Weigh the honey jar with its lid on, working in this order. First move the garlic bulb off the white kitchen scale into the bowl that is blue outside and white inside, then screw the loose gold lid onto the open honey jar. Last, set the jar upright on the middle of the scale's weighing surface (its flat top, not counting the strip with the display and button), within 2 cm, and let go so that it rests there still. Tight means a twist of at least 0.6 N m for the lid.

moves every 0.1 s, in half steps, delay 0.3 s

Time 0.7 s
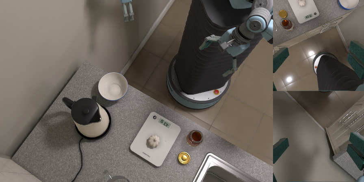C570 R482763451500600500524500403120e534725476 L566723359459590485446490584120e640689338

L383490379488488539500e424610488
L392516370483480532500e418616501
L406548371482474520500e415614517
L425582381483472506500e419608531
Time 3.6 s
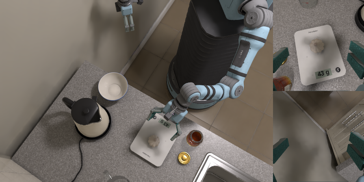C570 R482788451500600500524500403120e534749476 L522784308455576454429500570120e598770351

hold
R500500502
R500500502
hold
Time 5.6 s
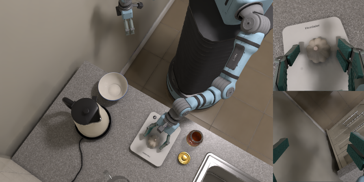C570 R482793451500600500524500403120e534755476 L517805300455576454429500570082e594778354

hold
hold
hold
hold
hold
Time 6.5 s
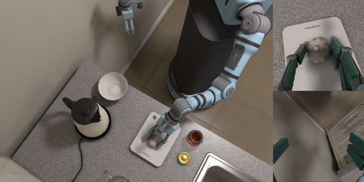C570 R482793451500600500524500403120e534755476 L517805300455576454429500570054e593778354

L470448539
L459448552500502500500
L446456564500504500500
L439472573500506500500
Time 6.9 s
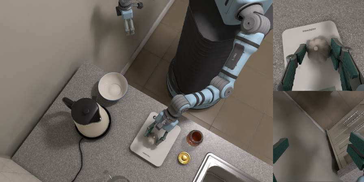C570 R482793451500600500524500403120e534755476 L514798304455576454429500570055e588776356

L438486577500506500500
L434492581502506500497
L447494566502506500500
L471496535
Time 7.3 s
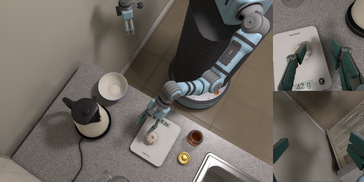C570 R482793451500600500524500403120e534755476 L502790318453576455431500572044e575776366

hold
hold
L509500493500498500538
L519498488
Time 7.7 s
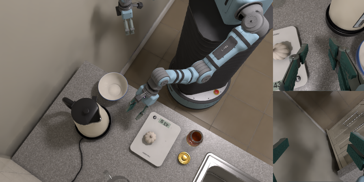C570 R482794451500600500524500403120e534755476 L493789329453577457433500574046e569775372

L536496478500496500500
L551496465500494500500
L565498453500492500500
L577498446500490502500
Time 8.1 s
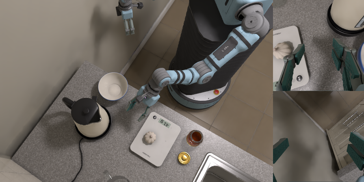C570 R482794451500600500524500403120e534755476 L496789327453577457432500574080e572776369

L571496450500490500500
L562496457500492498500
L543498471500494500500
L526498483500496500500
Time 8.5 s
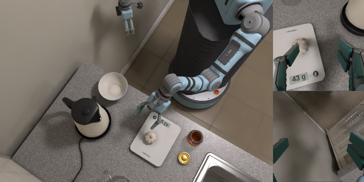C570 R482793451500600500524500403120e534755476 L510788317455576453428499569084e585778359

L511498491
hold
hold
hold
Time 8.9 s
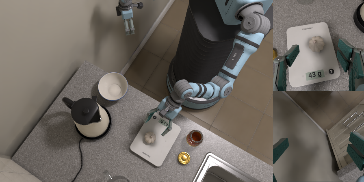C570 R482793451500600500524500403120e534755476 L518787311456576452426499567084e591777354

L498508498500498500497
L495520492
L490534485
L486546479
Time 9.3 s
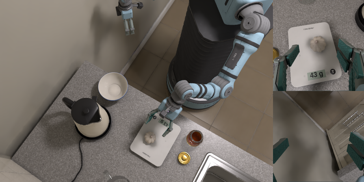C570 R482793451500600500524500403120e534755476 L518787311457576452425500567084e591777355

L484552478
L484550480
L488540483
L491528489
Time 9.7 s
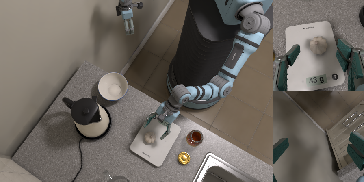C570 R482793451500600500524500403120e534755476 L516796307457576452425500566081e590778356

L493518495
L498512496
hold
hold
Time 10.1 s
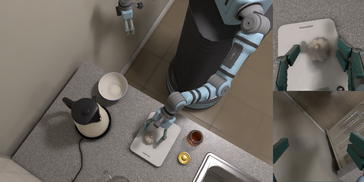C570 R482793451500600500524500403120e534755476 L513804304457576452425500566081e588779358

L500498500
hold
L500500500500500500465
hold
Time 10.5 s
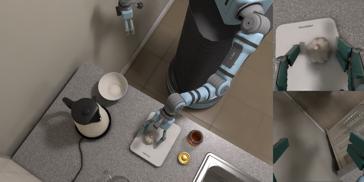C570 R482793451500600500524500403120e534755476 L513805304457576451425500566081e588779358

hold
hold
hold
hold
L498498502
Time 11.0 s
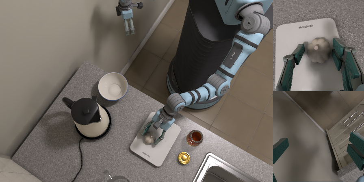C570 R482793451500600500524500403120e534755476 L513805304457576451425500566054e588779358

L496490504500500500490
L493480509
L488464517
L479450528
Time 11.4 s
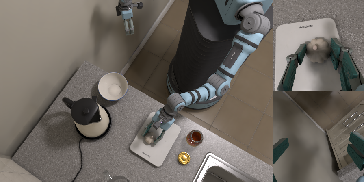C570 R482793451500600500524500403120e534755476 L512805304457576452425500566053e588779358

L468446542500502500500
L459448552500504500500
L450460563500506500500
L443474570502508498500
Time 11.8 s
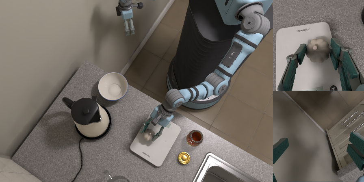C570 R482793451500600500524500403120e534755476 L509797308457576451425500566053e582777360

L439486575502510498500
L438492577500510500500
L438496579500510502500
L438496581502510502500
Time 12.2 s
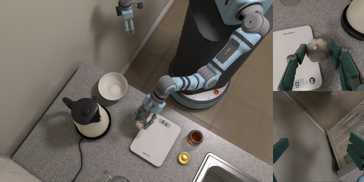C570 R482793451500600500524500403120e534755476 L498789322456577454428500570053e571774370

L438494581502510502500
L438494581500510500500
L438494579500510500500
L440494579502510500500
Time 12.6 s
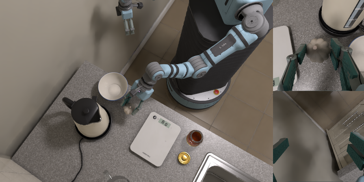C570 R482793451500600500524500403120e534755476 L485789339453577458433500575053e561771382

L449494568502510502500
L457494555500508502500
L470496539500506502500
L482498524502504502500
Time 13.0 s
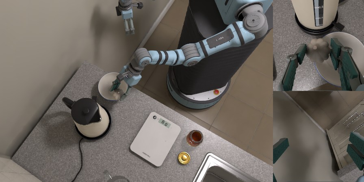C570 R482794451500600500524500403120e534755476 L472788356451578461438501579053e554763392

L493500511
hold
hold
hold
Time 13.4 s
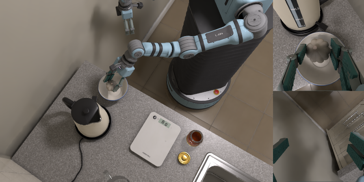C570 R482794451500600500524500403120e534755476 L466787363449578463441500581053e552759396

L502508500
L502520500
L502538500
L504552502
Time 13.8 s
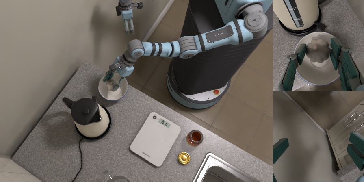C570 R482793451500600500524500403120e534755476 L466787363449578463441499581053e552760396

L504558502
L504560504
L504548502
L502530502
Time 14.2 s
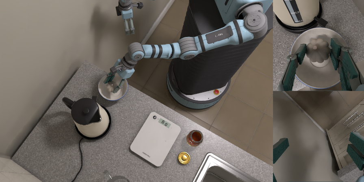C570 R482793451500600500524500403120e534755476 L466797363449578463441500581053e554764396

L502520502
L500510502
L500504500
hold
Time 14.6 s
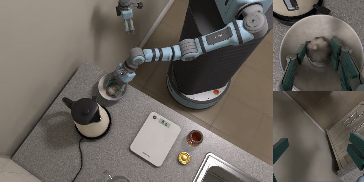C570 R482793451500600500524500403120e534755476 L467806364449578463441500581053e555767396

hold
L502498500500500500510
hold
hold
hold
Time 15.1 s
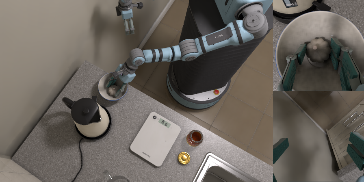C570 R482793451500600500524500403120e534755476 L467807364449578463441500581053e555768396

L500494502
L502484502
L506468503
L511448505
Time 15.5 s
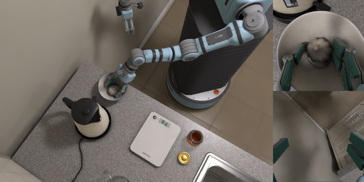C570 R482793451500600500524500403120e534755476 L467807364449578463441500581063e555768396

L518438498500496500500
L529440487500490498500
L543454469500484498500
L555472450502476498500
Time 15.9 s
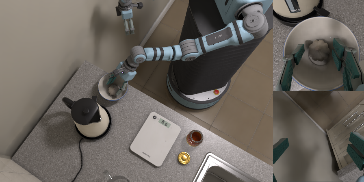C570 R482794451500600500524500403120e534755476 L469798364448578463441499581063e556768397

L564490435504470498500
L571500424504466498500
L572506422502464498500
L576508420502462496500
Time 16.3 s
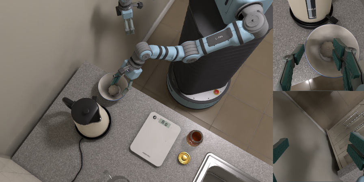C570 R482793451500600500524500403120e534755476 L479789357454578458431498572063e558772392

L574506422502464496500
L576506422504464496500
L576506422504464498500
L576506422502464498500
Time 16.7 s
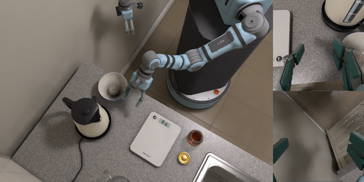C570 R482793451500600500524500403120e534755476 L494790340466579449415497553063e564775383

L577506424502464498500
L577506424502464496500
L576506422504464496500
L575506424502464498500
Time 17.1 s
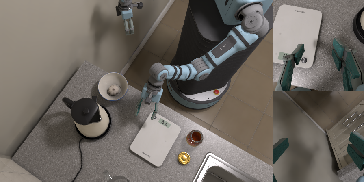C570 R482793451500600500524500403120e534755476 L510792323480581445405497530063e570776372

L577504424502464498500
L575504426502466498500
L575504426502466498500
L575504426502464498500
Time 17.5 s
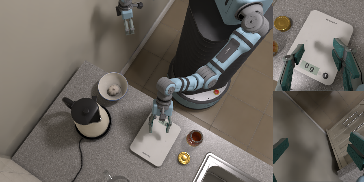C570 R482793451500600500524500403120e534755476 L525793307496582443400498504063e577772361

L571504430502466500500
L562502439502472500500
L547500453500480500500
L529500471498486500500
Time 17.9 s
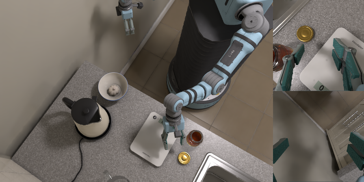C570 R482793451500600500524500403120e534755476 L541795291512584447402500478063e581766353

L516500484498492498500
hold
hold
hold
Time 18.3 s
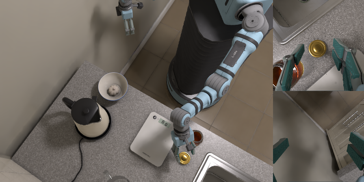C570 R482793451500600500524500403120e534755476 L550795282519584450407500464063e582761350

hold
L502508500500500500511
L502518500
L502532498
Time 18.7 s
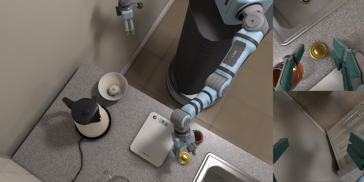C570 R482793451500600500524500403120e534755476 L550795281520584449407500464063e582761350

L500542498
L500548498
L502546498
L502538498
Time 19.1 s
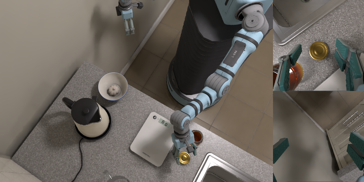C570 R482793451500600500524500403120e534755476 L551802281520584449407501464074e582763351

L500526500
L500514500
L500508500
hold
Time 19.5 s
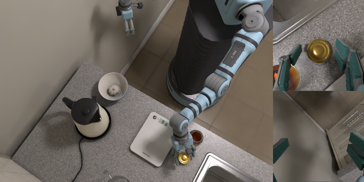C570 R482793451500600500524500403120e534755476 L551810280520584449407501464074e582764352

hold
hold
L500500500500500502475
hold
